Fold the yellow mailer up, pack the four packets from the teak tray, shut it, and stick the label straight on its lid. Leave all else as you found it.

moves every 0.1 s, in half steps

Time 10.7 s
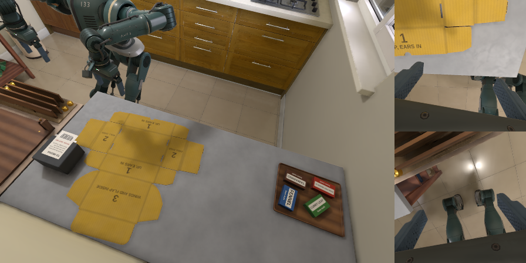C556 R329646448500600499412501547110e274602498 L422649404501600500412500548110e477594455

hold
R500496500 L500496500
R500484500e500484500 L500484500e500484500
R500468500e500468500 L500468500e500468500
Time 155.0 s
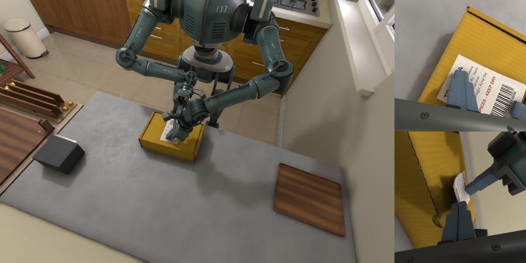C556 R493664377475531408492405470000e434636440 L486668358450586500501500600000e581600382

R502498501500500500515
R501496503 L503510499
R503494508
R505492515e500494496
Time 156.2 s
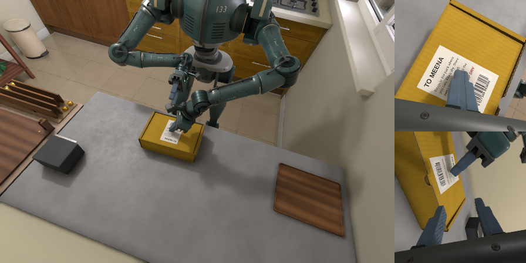C556 R487653395476531408492405470050e426634445 L488668367450587500501500600000e585595382

L502522505
R500502500 L500508500
hold
L502506501
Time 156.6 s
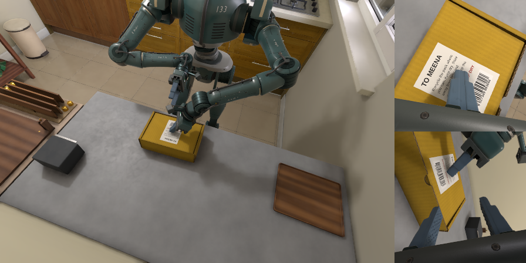C556 R487653395475531408492405470060e426634445 L489669367450586500501500600000e585596382

L502492505
L503478512
L508478532
L515498552e514482502
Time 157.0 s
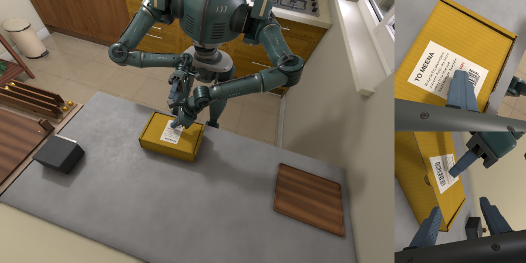C556 R487654395475531408492405470060e426634445 L490666372450587500501500600000e587594382

Re502494494 L511518540
L504528517
L500522504
hold
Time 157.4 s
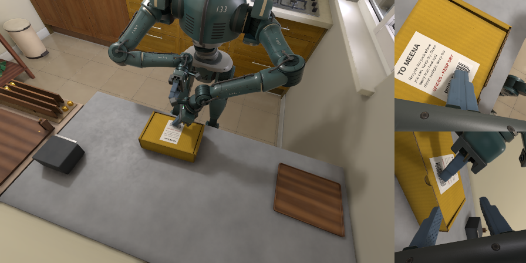C556 R487653395475531408492405470060e426633444 L491669376450586500501501600000e588594383

L502508501
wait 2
L516474498
L532444496501500498540
L550438491500500500540
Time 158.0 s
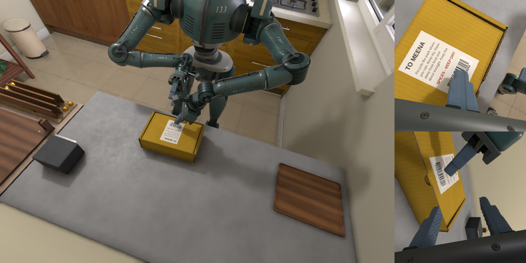C556 R487654395475531408492405470060e426633444 L493665376450587500501500600000e593591383

L567452485500500500540e567476517
L574462484500500500540e575482523
L576462484500500500532e577486528
R500500500 L575462486e569486532
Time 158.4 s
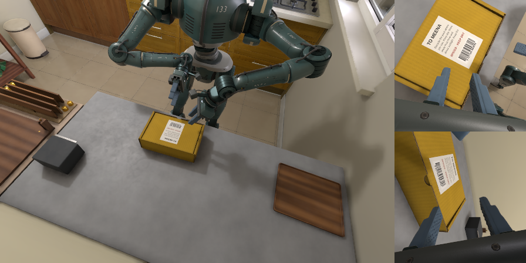C556 R487654395475531408492405470060e426633444 L510654372450587500500501600036e609587388

L571466487
L544480493
hold
hold
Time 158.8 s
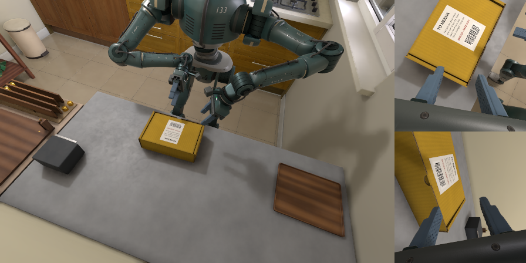C556 R487653395475531408492405470060e426633444 L520649371450587500501500600050e618586393

hold
hold
hold
hold
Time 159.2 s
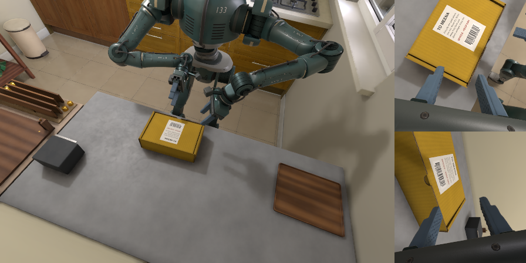C556 R487653395475531408492405470060e426633444 L520649371450587500501500600050e618586393

hold
hold
hold
hold
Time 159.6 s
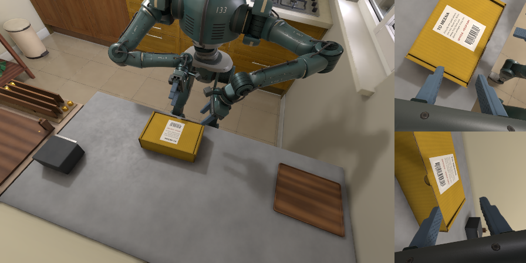C556 R487653395475531408492405470060e426633444 L520649371450587500501500600050e618586393

done
